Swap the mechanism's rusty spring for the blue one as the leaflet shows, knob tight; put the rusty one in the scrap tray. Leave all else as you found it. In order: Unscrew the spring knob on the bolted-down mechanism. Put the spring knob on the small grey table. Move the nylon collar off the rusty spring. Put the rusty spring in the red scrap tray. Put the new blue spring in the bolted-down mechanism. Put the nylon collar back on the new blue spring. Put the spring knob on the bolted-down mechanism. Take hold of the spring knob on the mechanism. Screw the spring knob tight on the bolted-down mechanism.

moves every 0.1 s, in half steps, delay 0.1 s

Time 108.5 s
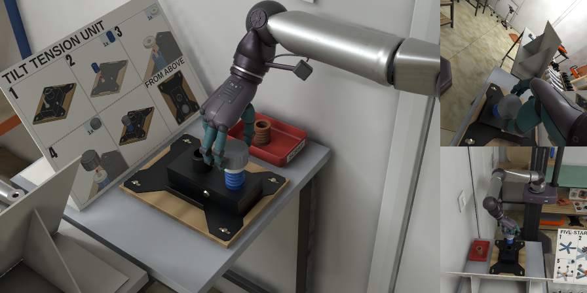C540 R495672453500600501431500427060t515509624i524584625m506585625r490540566l478539559e581619420

hold
hold
R500500498500502498500t500506500i500494500m500494500
R500500498500508498500t500512500i500488500m500488500
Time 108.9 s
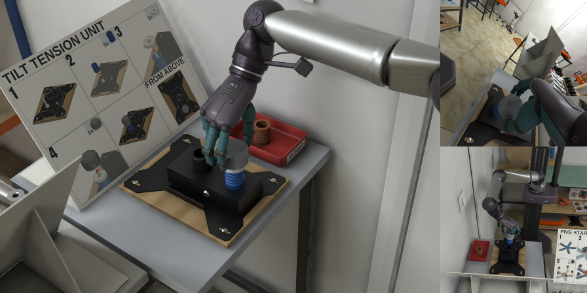C540 R495672453499600500434500425060t515509624i524584625m506585625r490540566l478539559e579620420

R500498498500524500500t500512500i500488500m500488500
R500498498500546500500t500504500i499499500m500499499
R502498498500580500500t501512498i499498499m500498498r500500497l501501498e579466480
R502498498500610500500t502520497i498494499m500495498
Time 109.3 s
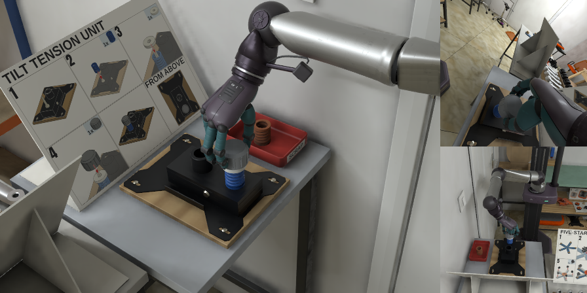C540 R495672453500600500422500438049t514514625i524578626m506578626r490540566l478539559e582619419

R500498498502628502500t503519496i499492499m500493498r500500497l501500497
R500498496502636502500t503521496i499488499m500490498r500500497l500500498
R498498496502632502500m500489498r500500497l500500498e493342414
R498500496500626502500r500500497l500500498
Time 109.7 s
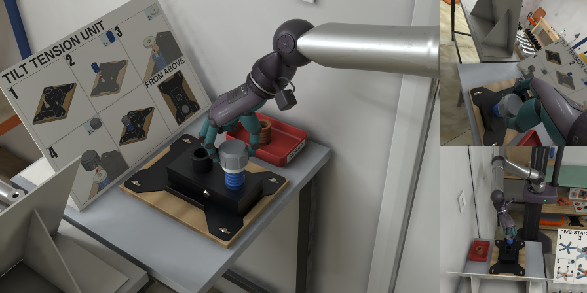C540 R495672453502600500400502509046t514516624i524578625m506577625r490540562l479540556e595604411

R500500496502614502500t503521496r500500497l501501498
R500500496502602502500
R502498496502592502500t505522496m499491498r500501497l500501498
R502498498502588502500
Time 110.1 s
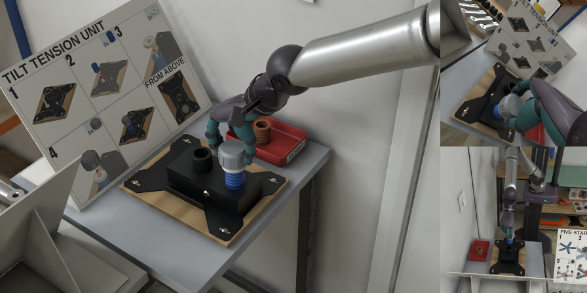C540 R495673453501600499428501569046t513516624i524577625m506577625r490540559l479540554e580576394

R502498498502588500500e357454406
R500496498502590500500m500491498r499501499l500501498
R500496498502598500500
R500496500502614498500
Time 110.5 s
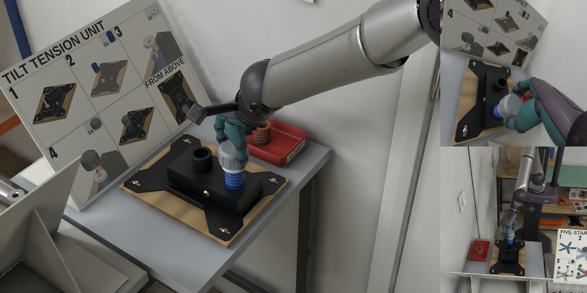C540 R495673453499600499473501596046t514516624i524577626m506577625r490541557l478541552e555566378

R500496500502628498500r500501499e399530486
R500496500502636498500
R500496500502638498500
R502498498500640498500
